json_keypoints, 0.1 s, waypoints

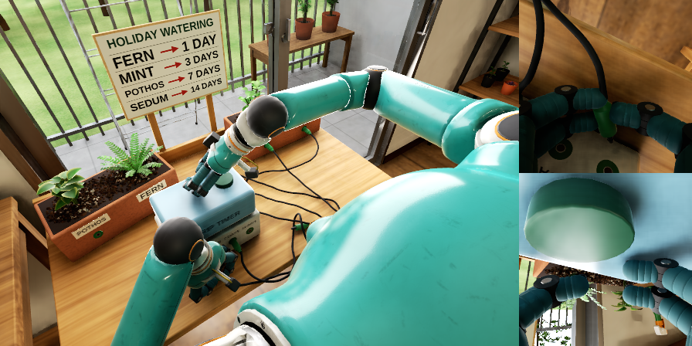R 465 104 170, 45 53 -72, -75 66 2, 26, tips 0 -22 129, 12 21 130, -12 21 130. L 304 149 23, 12 -21 -97, -32 92 -24, 3, tips 0 11 128, 12 -7 130, -12 -11 132. Base. Camera 6 221 616, 61 -38 -70, -55 -83 -2
{"right": {"points": [411.0, 40.6, 256.8, 482.0, 88.6, 169.7, 447.5, 119.1, 170.6], "thumb": [0.0, -21.9, 129.3], "index": [11.5, 21.3, 130.5], "middle": [-11.5, 21.2, 130.3]}, "left": {"points": [288.8, 174.1, 138.8, 300.1, 159.4, 19.7, 307.4, 138.0, 25.3], "thumb": [0.0, 11.2, 128.3], "index": [11.5, -6.9, 129.8], "middle": [-11.5, -11.5, 132.2]}, "base": [0.0, 0.0, 0.000]}

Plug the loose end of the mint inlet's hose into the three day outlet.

{"right": {"points": [410.6, 42.1, 250.1, 483.9, 87.5, 162.9, 446.9, 121.0, 163.6], "thumb": [0.0, -22.7, 129.2], "index": [11.5, 28.5, 136.1], "middle": [-11.5, 21.0, 130.3]}, "left": {"points": [290.2, 180.0, 138.8, 304.1, 152.4, 22.4, 307.9, 133.9, 29.0], "thumb": [0.0, 1.1, 122.6], "index": [11.5, 1.2, 124.8], "middle": [-11.5, 2.0, 124.8]}, "base": [0.2, -0.1, 0.000]}
